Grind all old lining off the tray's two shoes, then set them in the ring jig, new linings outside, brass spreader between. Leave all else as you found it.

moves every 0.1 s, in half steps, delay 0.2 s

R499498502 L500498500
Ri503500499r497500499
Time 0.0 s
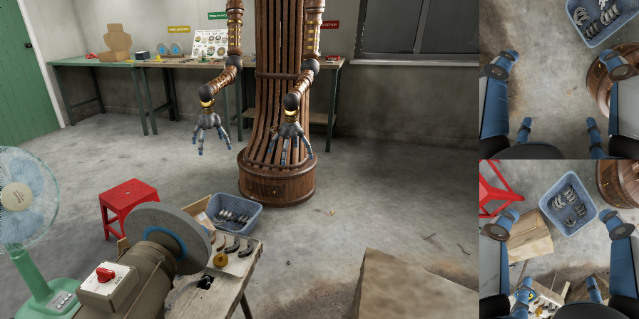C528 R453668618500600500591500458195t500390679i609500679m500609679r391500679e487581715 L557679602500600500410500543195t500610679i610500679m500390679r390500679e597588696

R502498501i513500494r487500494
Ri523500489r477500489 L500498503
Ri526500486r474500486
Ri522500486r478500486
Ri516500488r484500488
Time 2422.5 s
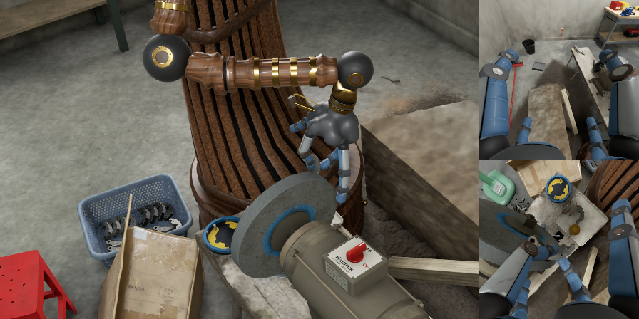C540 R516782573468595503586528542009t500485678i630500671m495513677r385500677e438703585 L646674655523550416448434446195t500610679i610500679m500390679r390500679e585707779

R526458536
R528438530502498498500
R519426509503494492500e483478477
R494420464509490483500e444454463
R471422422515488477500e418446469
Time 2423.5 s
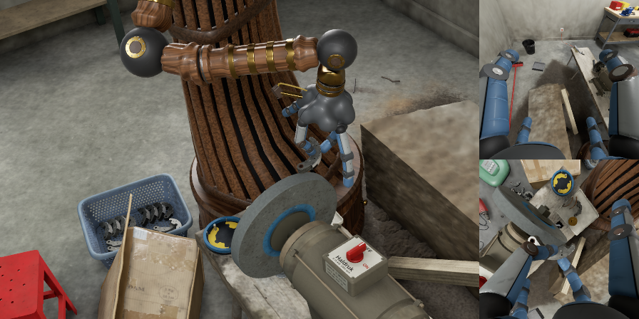C540 R515758553484598514585507553009t500485678i630500671m495513677r385500677e430691574 L646674655523550416448434446195t500610679i610500679m500390679r390500679e585707779

R495510390508496498500
R496516404506496498500
R497524424504498498500
R501534456
R505536484
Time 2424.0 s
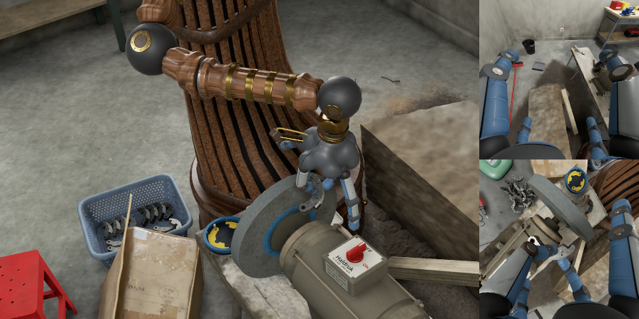C540 R514762526485596523583499555009t500485678i630500671m495513677r385500677e437683563 L646674655523550416448434446195t500610679i610500679m500390679r390500679e585707779

R518524495
R525508490
R527502482
R523502477
R516502471
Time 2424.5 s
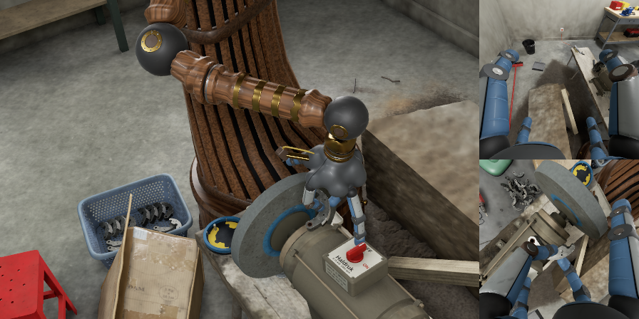C540 R518767522486596522584500555009t500485678i630500671m495513677r393499680e442683561 L646674655523550416448434446195t500610679i610500679m500390679r390500679e585707779

R512502467
R504500470
R501492478
R495474486
R492460493
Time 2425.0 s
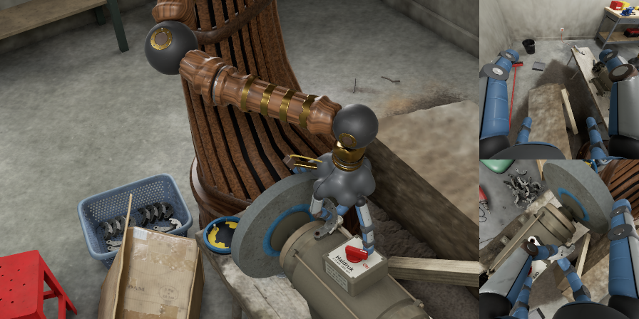C540 R520766515486596522583500555009t500485678i630500671m495513677r387501678e447680557 L646674655523550416448434446195t500610679i610500679m500390679r390500679e585707780

R469472486
R449492479
R461502484
R488504495
hold
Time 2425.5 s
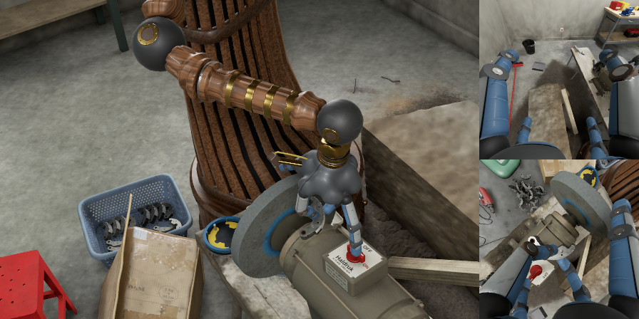C540 R511760511486597522584500555009t500485678i630500671m495513677r385500677e440677557 L645674655523550416447434446195t500610679i610500679m500390679r390500679e585707779

hold
Rm504483490
hold
hold
hold
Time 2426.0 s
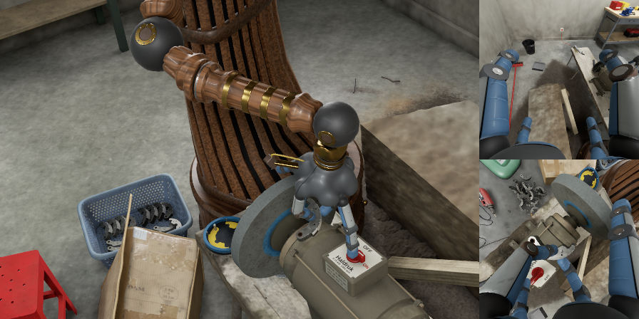C540 R511761511486597522583500555009t500485678i630500671m495513677r385500677e440677557 L646674655523550416448434446195t500610679i610500679m500390679r390500679e585707779

hold
hold
hold
hold
R502516500
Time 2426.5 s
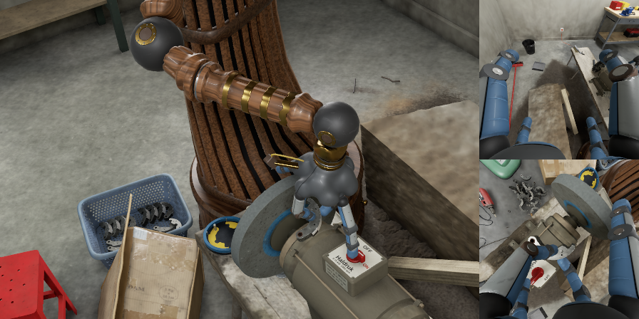C540 R511761511486597522583500555009t500485678i630500671m495513677r385500677e440677557 L646674655523550416448434446195t500610679i610500679m500390679r390500679e585707779

R504532500
R510532501
R518520499e514512505
R524508503e516508503
R528502506
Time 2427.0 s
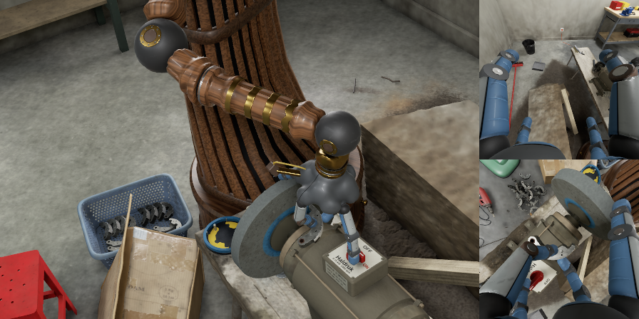C540 R513766511486596522583500555009t500485678i630500671m495513677r385500677e443679558 L646674655523550416448434446195t500610679i610500679m500390679r390500679e585707779

R531500512
R529502518
R528502524
R524500529
R520496529
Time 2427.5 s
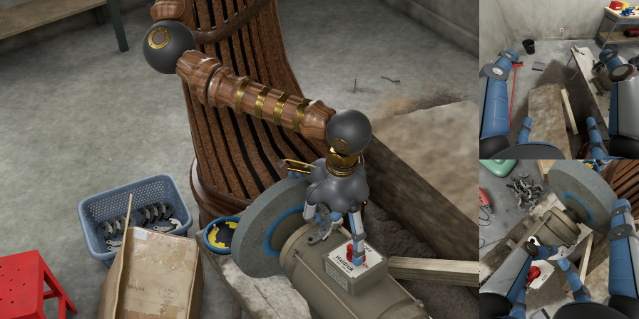C540 R518767513486597522585501552009t500485678i630500671m495513677r385489676e446680558 L645674655523550416447434446195t500610679i610500679m500390679r390500679e584707779

R511490521
R505470510
R500454498
R500466494
hold
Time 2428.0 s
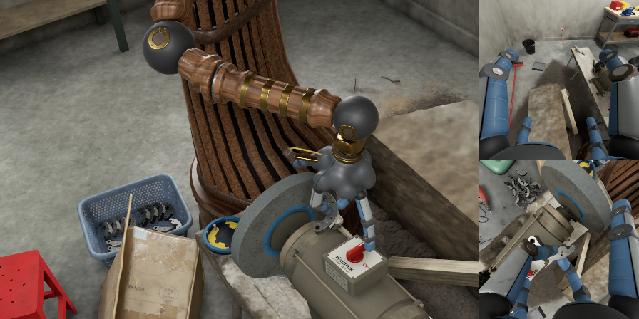C540 R520761517486597521584500555009t500485678i630500671m495513677r384500677e445679558 L646674655523550416448434446195t500610679i610500679m500390679r390500679e584707780

hold
hold
hold
R498496560496502502500
R493494619490502503500
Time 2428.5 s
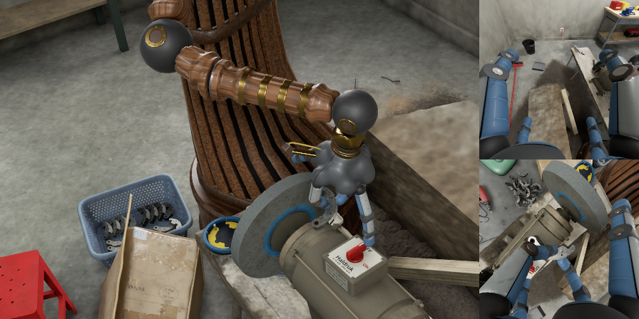C540 R520759518486597521584500555009t500485678i630500671m495513677r384500677e445679557 L646674655523550416448434446195t500610679i610500679m500390679r390500679e584707779

R491494643488502503500
R491492641490504505500
R493494639490504505500e451520543
R494500637492504506500e458508529
R502518630493506510500e488520527
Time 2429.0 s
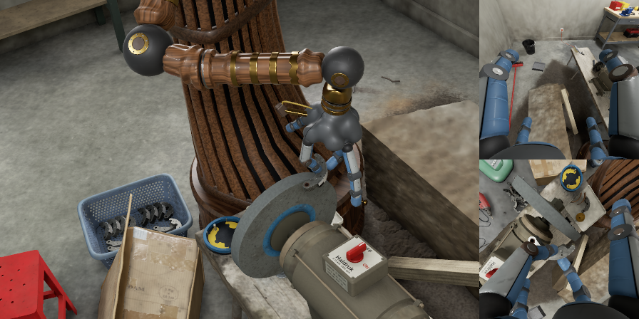C540 R517757555484598510585509552009t500485678i630500671m495513677r385500677e430688571 L646674655523550416448434446195t500610679i610500679m500390679r390500679e584707779

R515538621491508517500e522536527
R530562602489510523500
R539572580490512525500
R527550546493508516500
R511518515
